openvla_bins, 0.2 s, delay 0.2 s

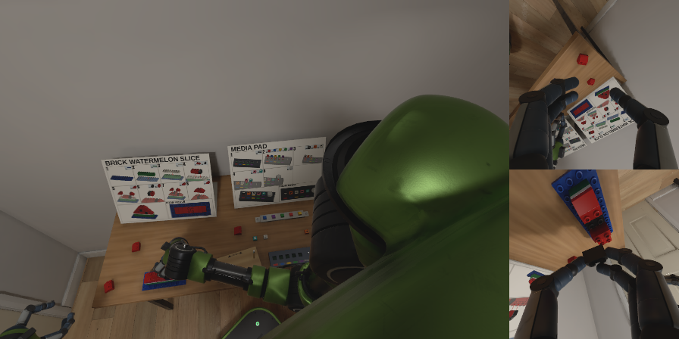R -326 329 808, -62 54 57, -17 62 -77, 18, tips 0 -19 145, 12 23 147, -12 10 143. L -561 410 655, -3 -4 100, -73 -69 -5, 45, tips 0 32 145, 12 -30 147, -12 -31 147. Base. Camera 1815, 0 -61 -79

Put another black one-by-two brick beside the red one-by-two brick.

126 135 132 130 123 126 6 128 128 128 128 128 128 128 128 128 128 128 128 128 128 128 91 128 128 128 128 128 128 128 128 128 128 128 128
